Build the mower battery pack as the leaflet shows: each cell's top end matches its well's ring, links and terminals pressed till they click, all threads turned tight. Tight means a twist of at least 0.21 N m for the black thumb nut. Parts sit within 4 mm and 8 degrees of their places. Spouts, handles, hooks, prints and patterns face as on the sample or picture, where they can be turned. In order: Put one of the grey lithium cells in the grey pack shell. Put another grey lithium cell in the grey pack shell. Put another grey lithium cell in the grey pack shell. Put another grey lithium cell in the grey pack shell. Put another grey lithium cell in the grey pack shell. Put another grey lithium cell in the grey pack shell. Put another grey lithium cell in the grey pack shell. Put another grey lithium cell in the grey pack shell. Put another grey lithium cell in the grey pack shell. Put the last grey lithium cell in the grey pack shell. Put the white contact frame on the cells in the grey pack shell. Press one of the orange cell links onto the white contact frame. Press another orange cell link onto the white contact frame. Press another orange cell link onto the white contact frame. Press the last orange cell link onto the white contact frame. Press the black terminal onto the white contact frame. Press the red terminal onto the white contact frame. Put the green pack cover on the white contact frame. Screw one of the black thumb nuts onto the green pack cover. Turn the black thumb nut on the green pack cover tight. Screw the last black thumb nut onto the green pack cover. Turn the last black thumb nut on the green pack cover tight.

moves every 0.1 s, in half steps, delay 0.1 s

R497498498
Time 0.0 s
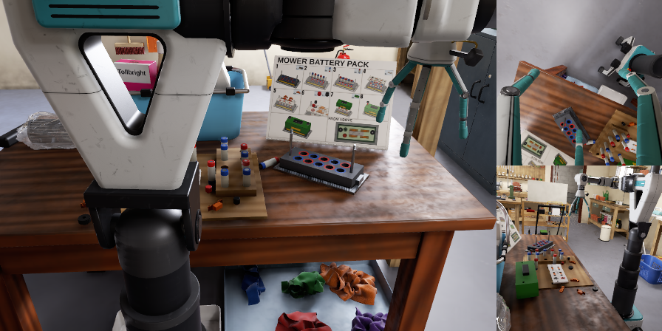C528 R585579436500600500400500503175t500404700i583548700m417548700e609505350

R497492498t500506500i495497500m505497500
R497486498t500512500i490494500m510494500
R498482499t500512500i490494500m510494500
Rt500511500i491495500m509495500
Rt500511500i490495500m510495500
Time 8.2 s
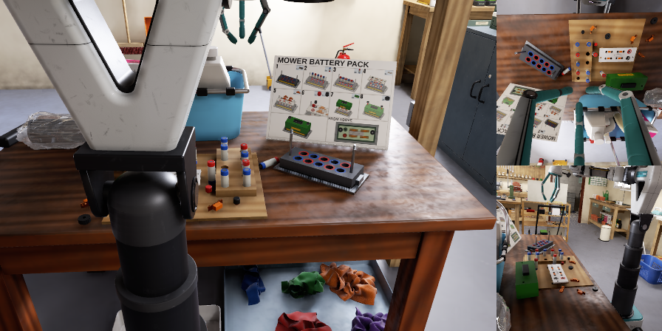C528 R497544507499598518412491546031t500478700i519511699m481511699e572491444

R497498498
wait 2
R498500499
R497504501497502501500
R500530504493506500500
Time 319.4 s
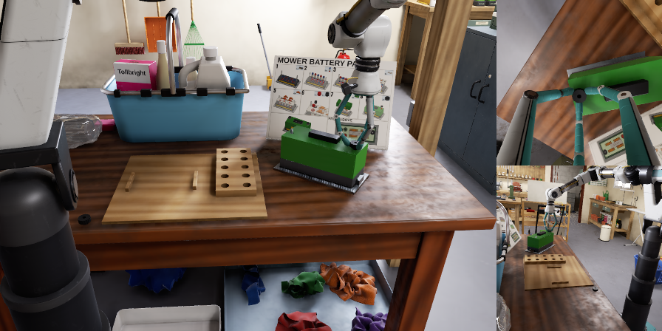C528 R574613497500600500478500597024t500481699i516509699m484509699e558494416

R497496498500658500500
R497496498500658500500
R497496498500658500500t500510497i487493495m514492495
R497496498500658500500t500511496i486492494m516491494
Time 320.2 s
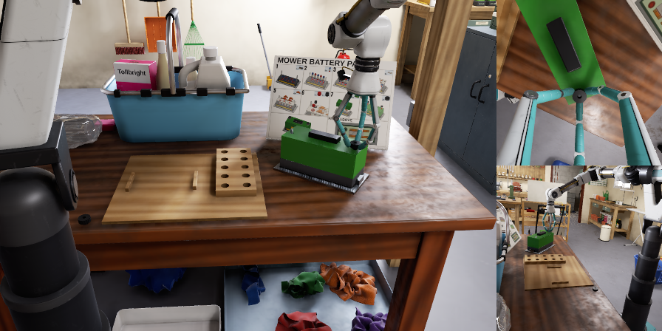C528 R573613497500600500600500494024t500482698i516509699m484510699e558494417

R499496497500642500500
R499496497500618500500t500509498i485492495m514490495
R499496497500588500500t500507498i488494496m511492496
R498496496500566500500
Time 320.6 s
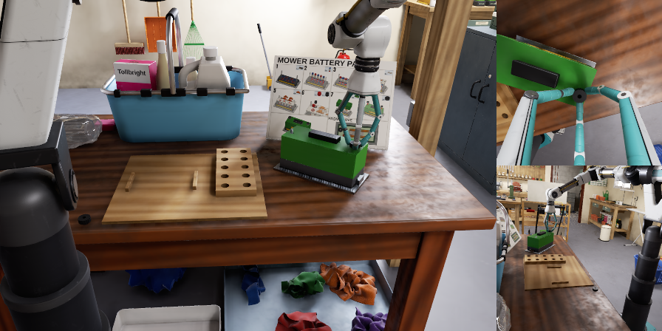C528 R573613497500600500565501424024t500482699i517509699m485510699e558493417

R497496498500544500500
hold
hold
hold
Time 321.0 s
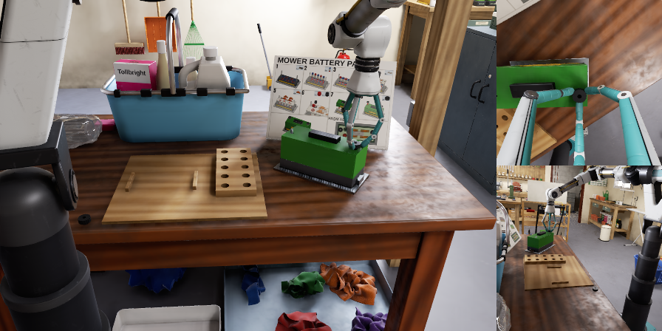C528 R573613497499600500539501408024t500482699i517509699m484510699e558493417

hold
hold
R498496496500496500500t500504499i494497498m506496498
R498496496500490500500t500499500i500500501m500500501
R499496497500470500500i501500500m499500500
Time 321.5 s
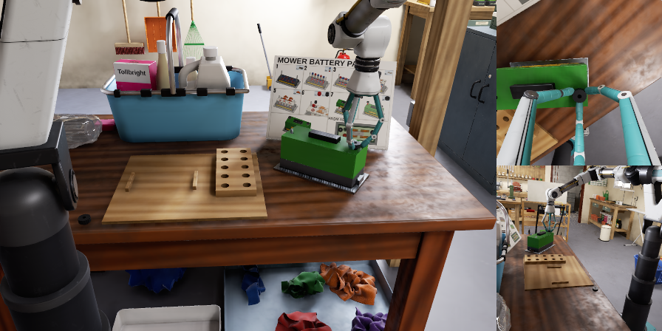C528 R573613497499600500539500408025t500481699i517510699m484510699e558493417

R499496497500444500500t500498500i501500500m499501500
R499498497501408498500t500498500i502501499m498501499
R498496496503378499500t500497500m498502500
R498496496503356499500i502501500
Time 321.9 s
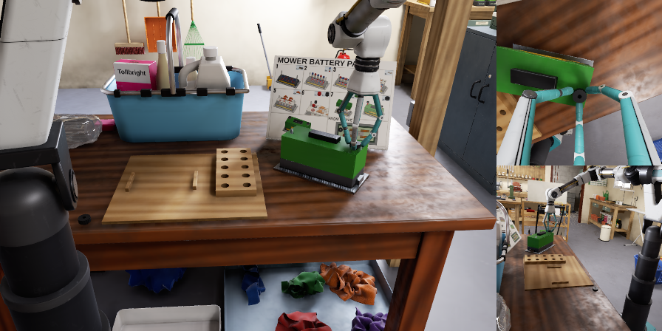C528 R573613497500600500568500426030t500479699i519511699m482511699e558494417

R498496496500346500500m498501500
R497498498500344500500t500499500
R498498499500344500500
R499496497502342501500t500499500
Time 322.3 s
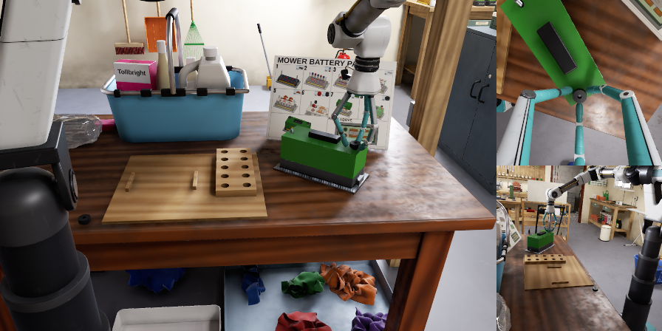C528 R573613497500600500600500490034t500477699i520512699m480512699e558493417

R499496497503342499500
R499496497503342499500
R498496496501342498500
R498496496501342498500
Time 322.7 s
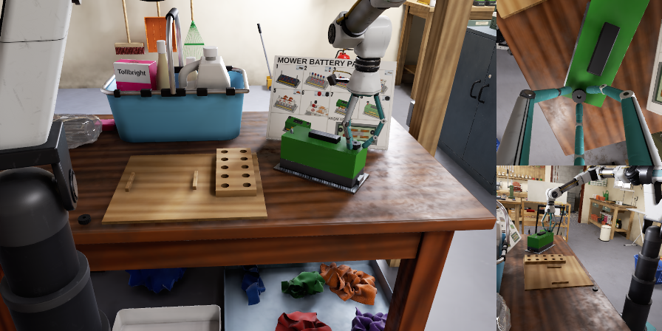C528 R573613497499600501564500577035t500476699i520512699m479512699e558493417

R498496496501342498500
R498496496500344500500
R498496496500344500500
R497498498500342500500
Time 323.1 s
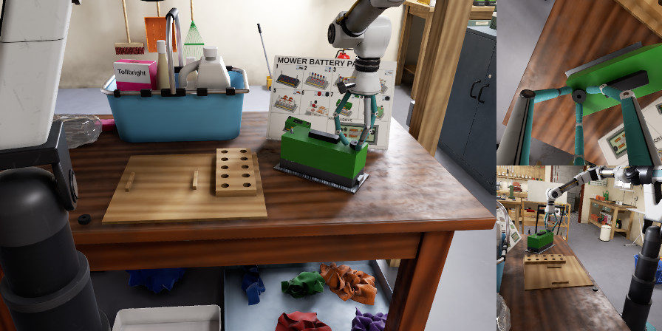C528 R573613497499600500482499598035t500476699i520512699m479512699e558493417

R498498499501342498500
R498496499503342499500
R499496497503342499500
R498496496501342498500
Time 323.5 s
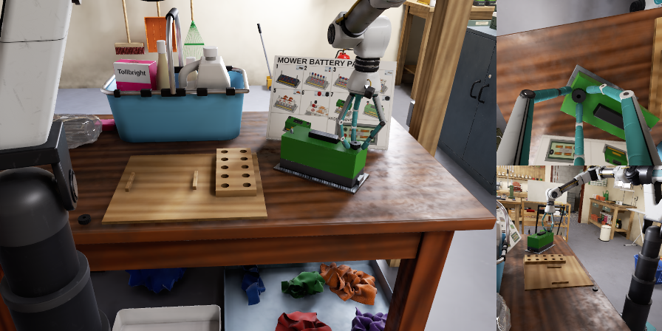C528 R573613497499600500413499549035t500476699i520512699m479512699e558493417

R498496496501342498500
R498496496501344498500
R499496497500344500500
R499498497500342500500
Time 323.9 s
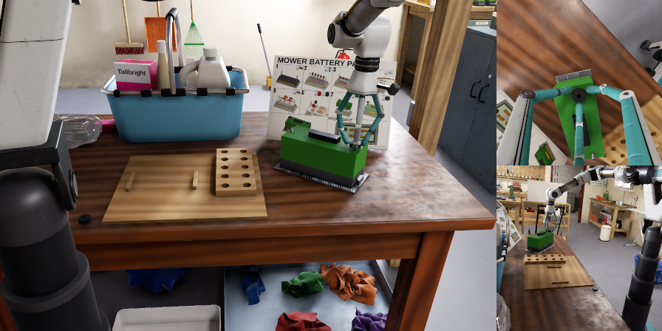C528 R573613497500600501406500465035t500476699i520512699m479512699e558493417

R498498496500346500500
R498498496503370499500
R498496496503398499500
R499496497501426498500
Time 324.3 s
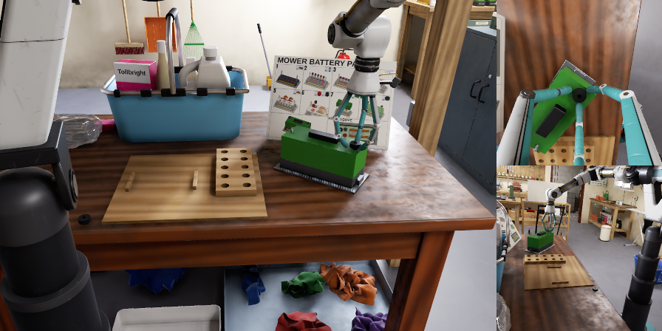C528 R573613497499600500460500408035t500476699i520512699m479512699e558493417

R497496498500446500500
R497496498500466500500
hold
hold
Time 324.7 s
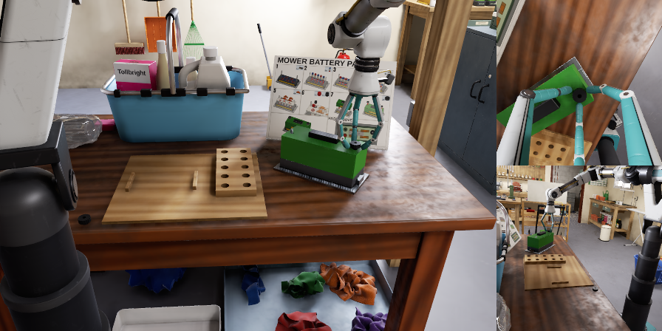C528 R573613497499600500489500401035t500476699i520512699m479512699e558493417

hold
hold
R499498497500504500500t500502500i498499500m502499500
R499496497500512500500t500504500i496498500m504498500
R499496497500532500500
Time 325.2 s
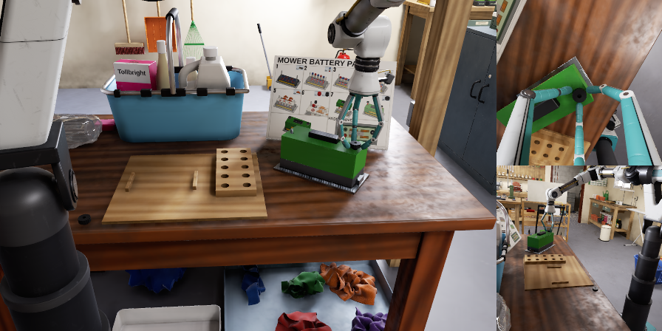C528 R573613497499600500489500401033t500477699i520511699m480512699e558493417

R498496496500556500500t500504500i496498500m504498500
R498496496500592500500t500504500i500501500m504497500
R497498498500624500500t500501499i497499499m502498499
R497498498500644500500t500506498i490495497m508494497
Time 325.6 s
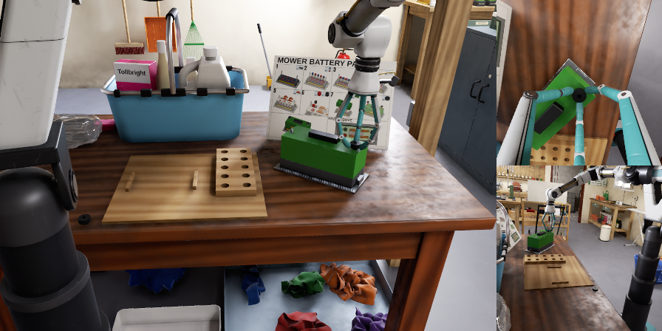C528 R573613497499600500457500410027t500480700i518510700m484510700e558493417

R499498497500654500500t500509497i486492496m511492496
R499496497500656500500
R499496497500658500500m509493497
R499496497499658502500m509493496
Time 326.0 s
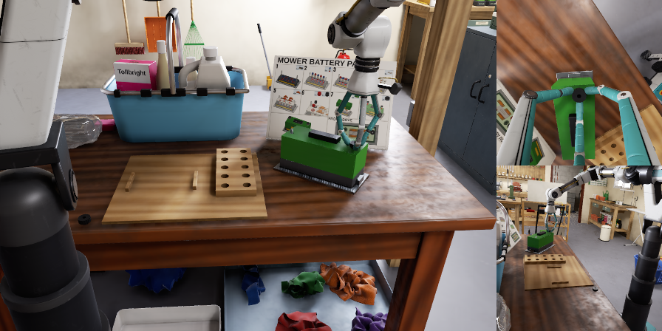C528 R573613497500600501404500472025t500480699i517509699m485510699e558493417

R498496496499658502500
R498496496499658502500
R498496496497658501500
R498496496498658499500
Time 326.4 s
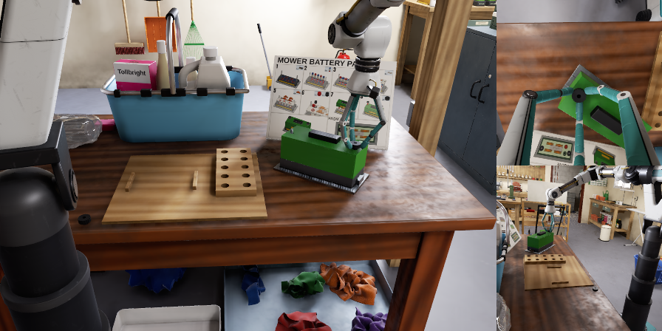C528 R573613497499600501417499556025t500480699i516509699m484510699e558493417

R498496496500656500500
R498496496500656500500i489493496
R498496496500658500500
R498496496499658502500
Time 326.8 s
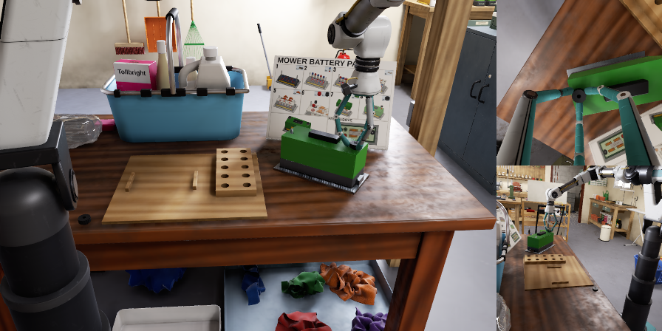C528 R573613497500600501489499599025t500480699i516509699m484510699e558493417

R498496496499658502500
R498496496500658500500
R498496496500658500500
R497496498500658500500t500510497i488491495m512491496
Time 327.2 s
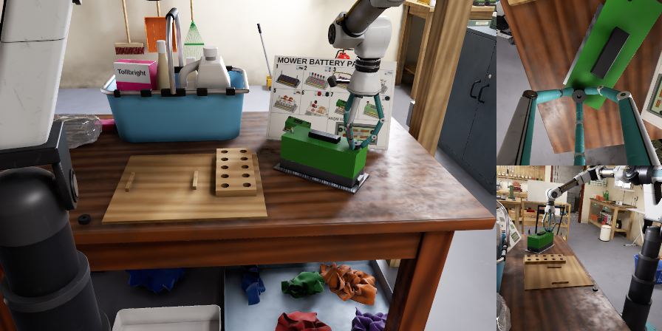C528 R574613497499600500569500572025t500481699i516509699m484510699e558493417

R497496498500658500500t500512497i486490494m514490495
R497496498500658500500
R497496498500658500500
R497496498500658500500t500508498i489493496m510492497
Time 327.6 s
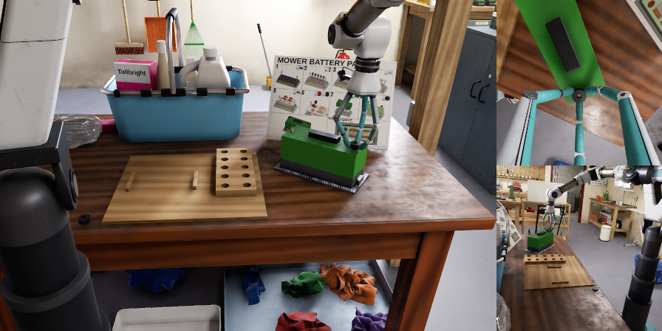C528 R574613497500600500600500493024t500481699i516509699m484510699e558493417

R497496498500654500500t500509497i488492495m511491496
R497496498500632500500t500510497i486491495m513490495
R497496498500604500500t500512496i485490494m515489494
R497496498500576500500i484489493m516489493
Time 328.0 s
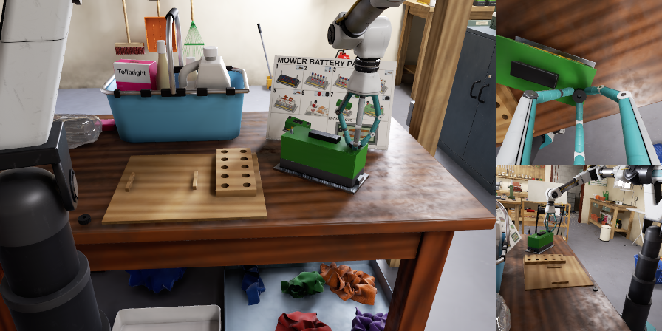C528 R573613497500600500564500423025t500481699i516509699m484510699e558493417

R497496498500554500500m516489494
R497496498500532500500i483489493m515489494
hold
R498496496502506501500
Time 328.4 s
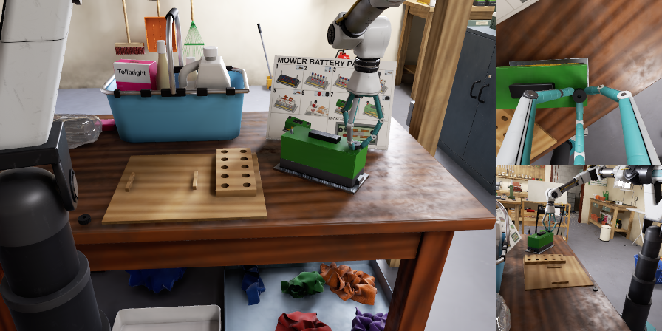C528 R573613497500600500539500408024t500482699i517509699m485510699e558493417

hold
hold
R497496498500500500500
hold
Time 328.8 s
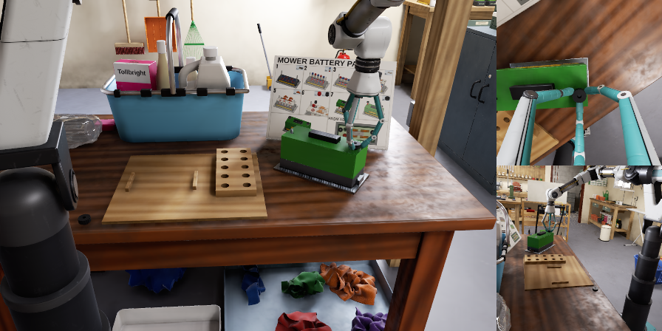C528 R573613497499600501538501407024t500481699i517509699m485510699e558492417

hold
hold
R497496498500496500500t500506498i491495497m507494497
R497496498500490500500t500499500i500500501m500500501
R497496498500470500500i501500500m499500500
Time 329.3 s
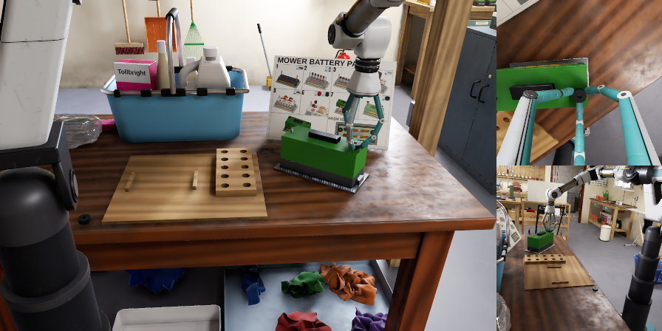C528 R573613497499600500538501407025t500481699i517509699m485510699e558493417

R499496497501444498500t500498500i501500500m499501500
R499496497501408498500t500498500i501500499m498501499
R499496497503376499500t500498500i501500499
R499496497502356501500
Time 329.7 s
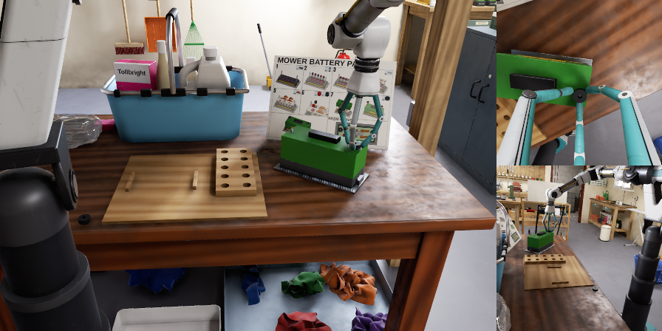C528 R573613497500600500555500416029t500479699i519511700m483511699e558493417

R498496496500348500500
R498498496500344500500i501501500m499501500
R498498496501342498500t500499501m498501501
R499496497503342499500t500498501
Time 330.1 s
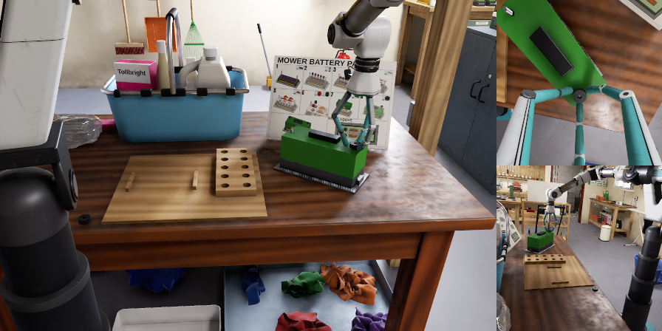C528 R573613497499600500599501489031t500478699i520511699m481512699e558493417

R499496497503342499500
R499496497500344500500m499500500
R498496496500344500500i501501501
R498496496500342500500
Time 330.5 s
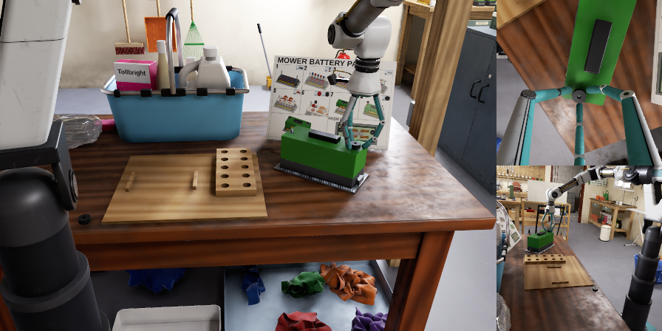C528 R573613497499600501572500569035t500476700i520511699m480513700e558492417

R498496496501342498500
R499496497501342498500
R499498497501342498500
R499498497500342500500
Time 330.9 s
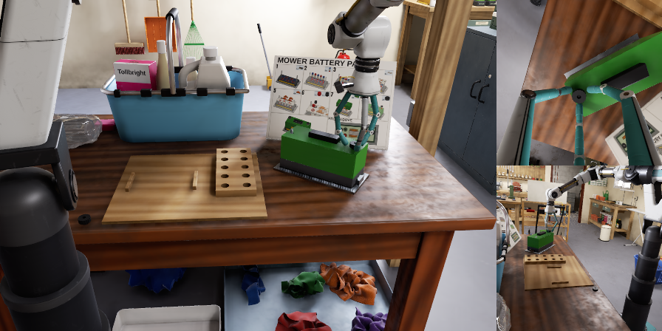C528 R573613497500600500493500600036t500476700i522512700m479513699e558493417

R498498496500342500500
R498496496502342501500
R498496496503344499500
R499496497503344499500
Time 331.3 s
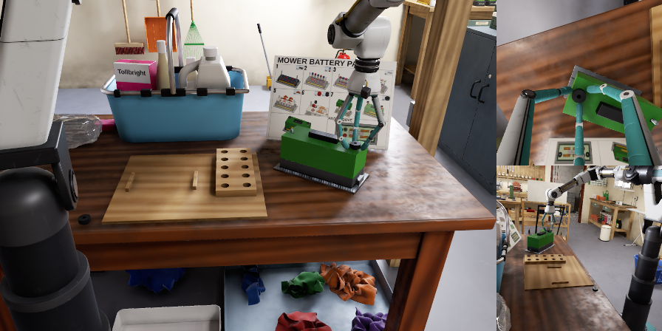C528 R573613497499600500419499559036t500476700i522512700m479513699e558493417

R498496496501342498500
R498496496501342498500
R497496498501342498500
R499496497501342498500
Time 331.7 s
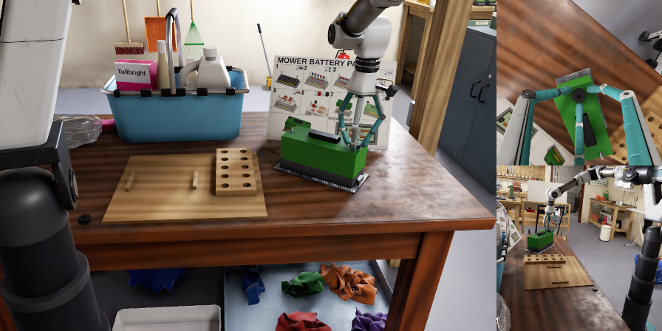C528 R573613497500600500403500476036t500476700i522512700m479513699e558492417

R499496497500346500500
R498498496500370500500
R497498498500398500500
R497496498502426501500
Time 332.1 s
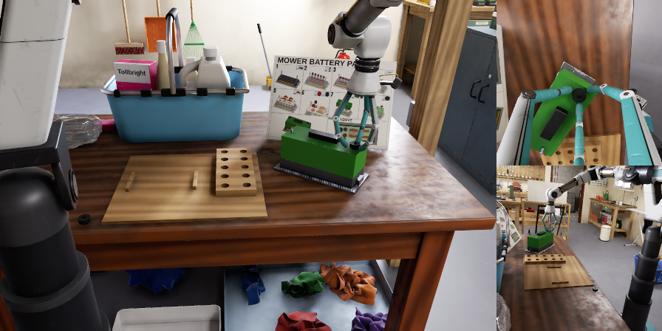C528 R573613497500600500446500416036t500476700i522512700m479513699e558493417

R499496497502446501500
R499496497503466499500
hold
hold
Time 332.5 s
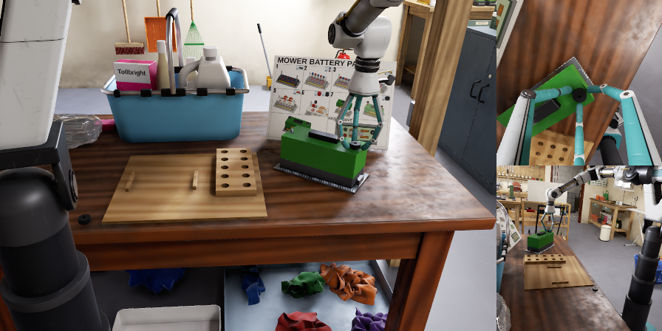C528 R573613497499600500487500401036t500476700i522512700m479513699e558493417

hold
hold
R498496496500504500500t500505500i495497500m504497500
R498496496500512500500
R498496496500532500500t500505500i495497500m504497500
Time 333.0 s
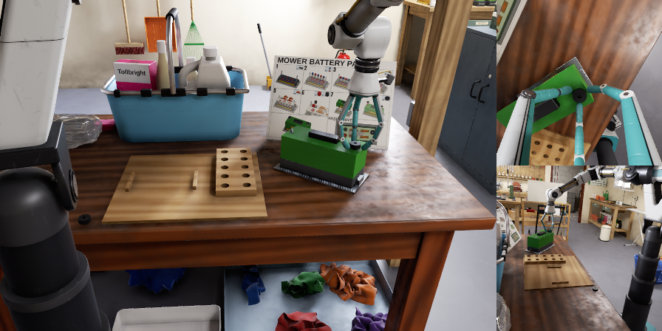C528 R573613497500600501489501401034t500477700i521512700m480512699e558492417

R498496496500556500500t500501500i499499500m504498500
R498496496499592502500i499500499m504497500
R498496496499622502500t500506498i491497497m505497498
R499496497497644501500t500512496i485493495m510494496
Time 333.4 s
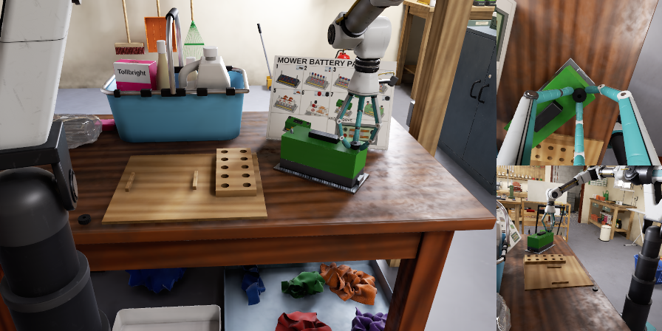C528 R573613497499600501464501407027t500480700i519510700m484510700e558492417

R499498497498654499500m510493495
R498496496498656499500i487493496
R498496496500658500500i488492496
R498496496500658500500
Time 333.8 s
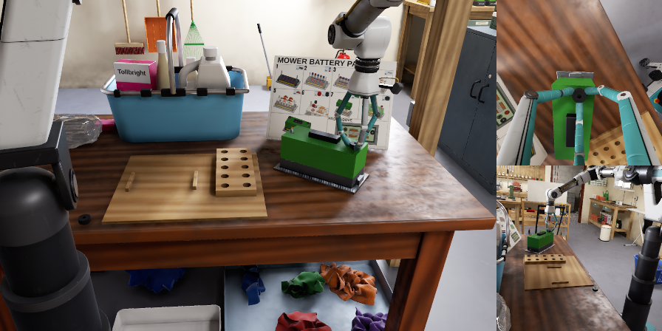C528 R573613497500600500407500462024t500481699i516510699m484509699e558493417

R497496498500658500500
R497496498500658500500
R498496496499658502500
R498496496499658502500
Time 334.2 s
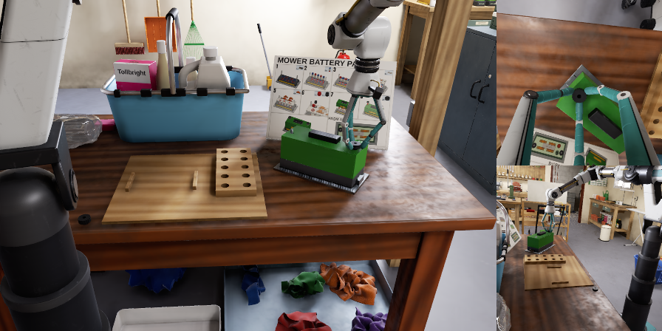C528 R573613497500600500412500547024t500481699i516509699m484509699e558492417

R498496496499658502500
R497496498500658500500
R497496498500658500500i489492496m510492496
R497496498500658500500t500511497i488491496m511491496
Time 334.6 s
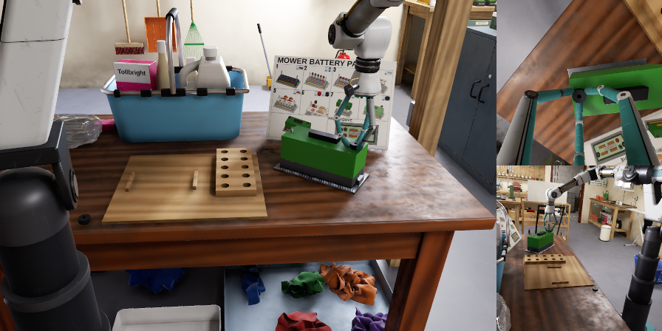C528 R574613497499600500479500598024t500481699i516509699m484510699e558493418

R497496498500656500500
R497496498500656500500
R497496498500658500500t500510497i489492496m511492496
R497496498500658500500t500512496i488491495m513491495
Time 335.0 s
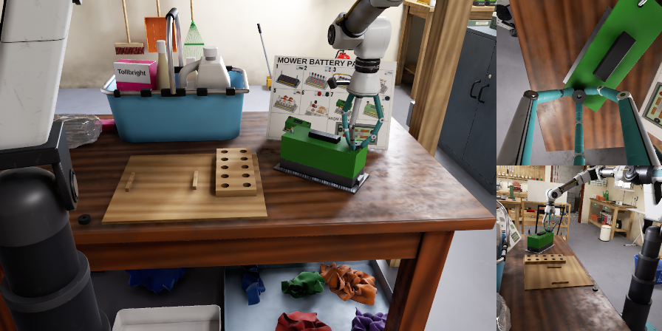C528 R574613497500600500561500579024t500481699i516509699m484509699e558492418

R497496498499658502500t500513496i486489495m514490495
R497496498499658502500t500514496i484488494m516489494
R497496498500658500500
R497496498500658500500m516488494
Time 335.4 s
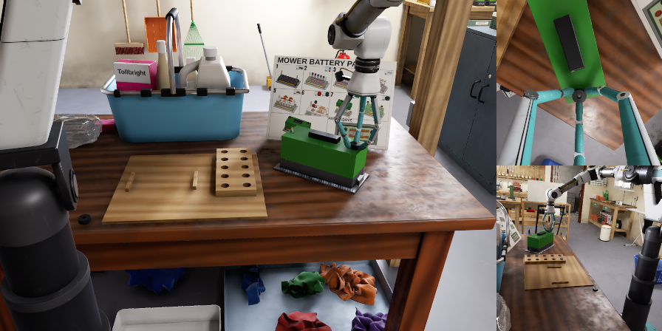C528 R573613497499600500600501504024t500482699i516509699m484509699e558493418

R497496498500654500500
R497496498500632500500
R497496498500604500500
R497496498500574500500
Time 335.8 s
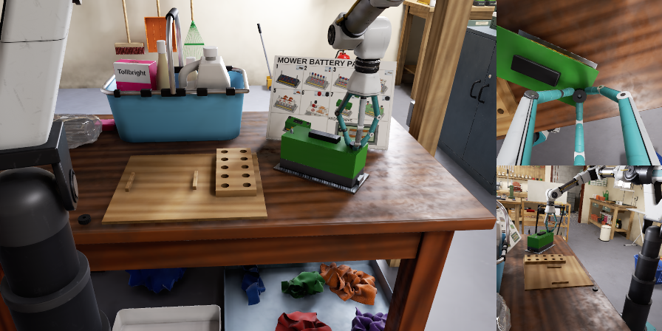C528 R573613497499600500570501428024t500482699i516509700m485509699e558492418

R498496499500554500500
R498496499500532500500
hold
R499496497500506500500
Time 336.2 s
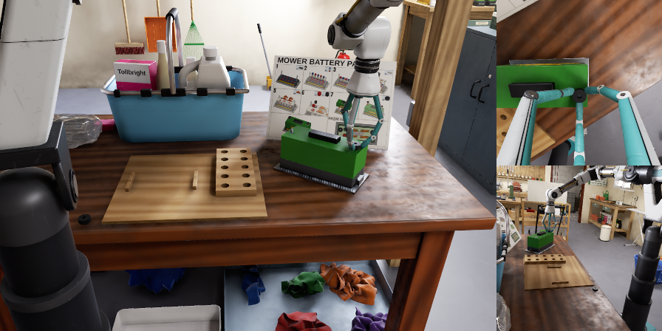C528 R573613497499600500540500408024t500482699i517509700m485509699e558493418

hold
hold
Rt500509497i488492495m509491496
R497496498500498500500t500505499i494496498m505495498
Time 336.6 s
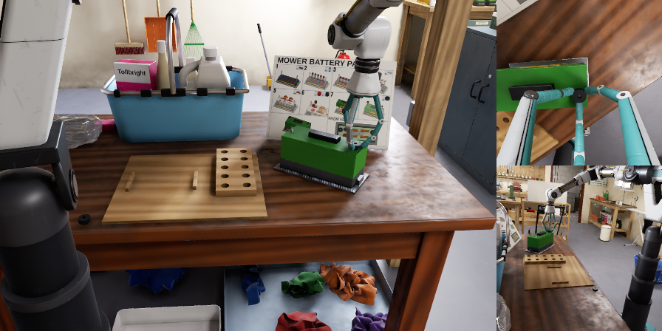C528 R573613497499600500538500407024t500482699i517509700m485509699e558493418

R497496498500494500500t500501500i500500501m501500500
R497496498503480499500t500499500i501500500m500501500
R499496497503458499500t500499500i501500500m499501500
R499496497503426499500t500498500i501500500m498500500
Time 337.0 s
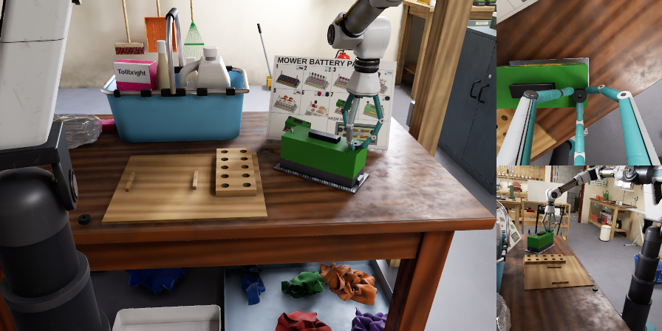C528 R573613497499600500543501410027t500481699i518510700m483511699e558493418

R498496496500392500500t500497500i502501500m498501500
R498498496500366500500t500497500i503501500m498501500
R498498496500350500500i502501499
R499496497501344498500t500499500m499501500
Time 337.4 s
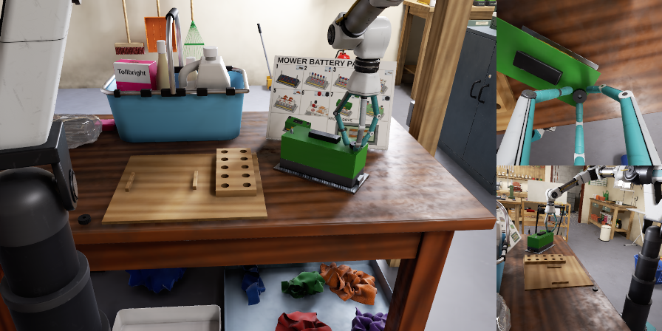C528 R573613497499600500586501449033t500477699i521511700m481512699e558492418

R499496497501344498500t500499500m499500500
R499496497501344498500m499500500
R498496496500342500500t500499500m499500500
R498496496500342500500
